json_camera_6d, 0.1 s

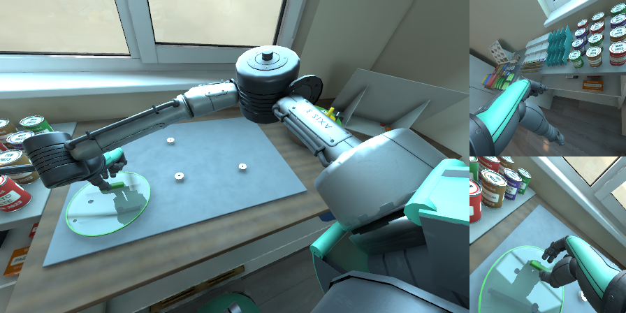R -330 61 442, -15 67 73, -33 -73 60, 22, tips 15 28 125, 24 65 126, 7 66 125, -10 40 66, -21 39 59. L -549 181 68, -11 71 70, 90 37 -24, 96, tips 15 12 123, 21 -106 124, 4 -106 125, -13 -107 122, -28 -104 102. Base. Head -35 35. Camera 450, 11 -71 -70
{"right": {"position": [-0.330, 0.061, 0.442], "rotation": [-0.930, 0.153, -0.334, -0.335, -0.727, 0.599], "gripper": 0.022, "thumb": [0.015, 0.028, 0.125], "index": [0.024, 0.065, 0.126], "middle": [0.007, 0.066, 0.125], "ring": [-0.010, 0.040, 0.066], "little": [-0.021, 0.039, 0.059]}, "left": {"position": [-0.549, 0.181, 0.068], "rotation": [0.429, -0.600, 0.675, 0.896, 0.375, -0.237], "gripper": 0.096, "thumb": [0.015, 0.012, 0.123], "index": [0.021, -0.106, 0.124], "middle": [0.004, -0.106, 0.125], "ring": [-0.013, -0.107, 0.122], "little": [-0.028, -0.104, 0.102]}, "base": [0.000, 0.000, 0.000], "head": [-0.605, 0.610]}

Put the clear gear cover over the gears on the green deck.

{"right": {"position": [-0.332, 0.075, 0.454], "rotation": [-0.930, 0.143, -0.339, -0.330, -0.732, 0.597], "gripper": 0.023, "thumb": [0.015, 0.027, 0.125], "index": [0.024, 0.065, 0.126], "middle": [0.007, 0.065, 0.125], "ring": [-0.010, 0.040, 0.066], "little": [-0.021, 0.039, 0.059]}, "left": {"position": [-0.549, 0.181, 0.068], "rotation": [0.429, -0.600, 0.675, 0.896, 0.375, -0.236], "gripper": 0.096, "thumb": [0.015, 0.012, 0.123], "index": [0.021, -0.106, 0.124], "middle": [0.004, -0.106, 0.125], "ring": [-0.013, -0.107, 0.122], "little": [-0.028, -0.104, 0.102]}, "base": [0.000, 0.000, 0.000], "head": [-0.605, 0.609]}
